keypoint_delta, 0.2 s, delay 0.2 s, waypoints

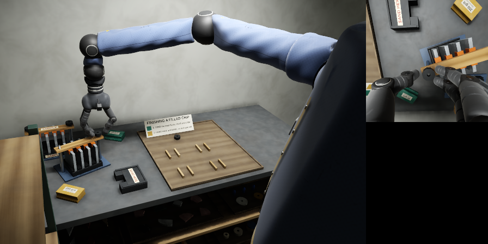R -321 655 1140, -1 100 0, -95 -1 -32, 35, tips 0 -30 176, 15 28 178, -15 28 178. Camera 1654, 3 46 89, 100 -5 0

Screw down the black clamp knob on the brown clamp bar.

R500499502468500527529500472t500501500i500501500m500500500
